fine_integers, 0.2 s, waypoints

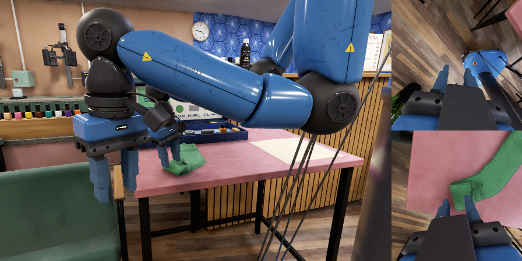R 450 49 46, -4 -16 -99, -22 -96 17, 38. L 337 365 131, 8 -2 -100, -24 -97 0, 38. Base. Camera 67 591 309, 46 -85 -25, -88 -47 0
44974,4926,4648,29565,-3392,-299,3758,33654,36516,13143,31096,-3856,1208,3817,0,0,0

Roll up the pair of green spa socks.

44922,4627,3121,29659,-3402,-273,3797,33635,36461,13175,31103,-3857,1211,3817,-5,2,-2
